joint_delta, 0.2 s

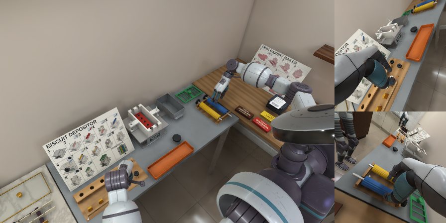R joints 64 62 -58 68 113 -83 -92, 647 -521 947, -1 0 -100, 0 100 0, 51, tips 22 22 153, 34 93 155, 9 93 154. L joints 12 51 0 124 63 -75 -10, 523 332 993, 1 0 -100, -79 61 -1, 11, tips 21 -36 153, 23 -80 155, 9 -54 93. Torso joints 554. Base. Camera 27 564 2052, 50 -47 -73, -66 -75 4

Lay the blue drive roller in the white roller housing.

R490495500493495510489500t500500500i500500500m500500500 L501500499500500500500501t499500499i499500500m500500500 B500500500
